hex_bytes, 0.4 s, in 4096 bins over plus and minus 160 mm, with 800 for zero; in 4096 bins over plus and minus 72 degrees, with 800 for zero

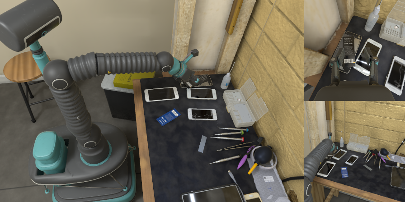R 208 727 731, 68 67 30, 47 -9 -88, 56. Camera 790, 0 78 63, 100 0 0

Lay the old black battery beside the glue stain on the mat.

7987388B280E8327F569B
